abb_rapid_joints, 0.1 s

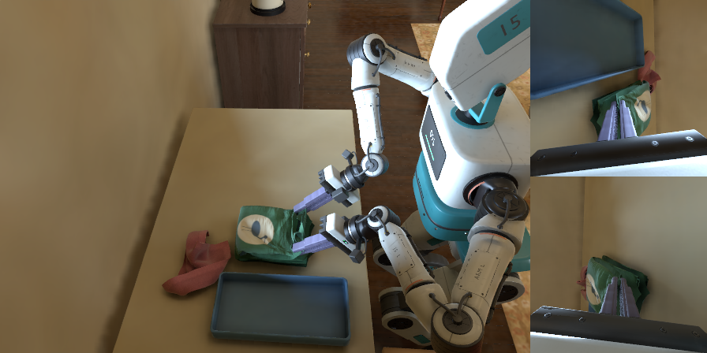R joints 123 -7 -125 114 55 -66 44, 487 57 816, 76 9 -64, -64 1 -77, 7. L joints 87 63 -100 140 30 -69 -3, 488 193 816, 76 -12 -64, 64 0 77, 7. Torso joints 208. Base. Camera 495 862 1790, 7 -69 -72, -100 -6 -5
T_ROB_R: MoveAbsJ [122.6,-7.3,-124.6,113.7,55.3,-65.7,44.0], vmax, fine, tool0;
T_ROB_R: g_MoveTo 6.8;
T_ROB_L: MoveAbsJ [87.4,63.3,-99.8,139.7,30.0,-68.9,-3.4], vmax, fine, tool0;
T_ROB_L: g_MoveTo 6.6;
Set_torso [207.6];
Set_base [0.0,0.0,0.0];

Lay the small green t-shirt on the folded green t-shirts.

T_ROB_R: MoveAbsJ [122.7,-7.2,-124.4,113.9,55.7,-65.7,43.8], vmax, fine, tool0;
T_ROB_R: g_MoveTo 6.2;
T_ROB_L: MoveAbsJ [87.3,63.5,-99.9,140.1,29.8,-69.1,-3.2], vmax, fine, tool0;
T_ROB_L: g_MoveTo 4.4;
Set_base [0.2,0.0,0.0];
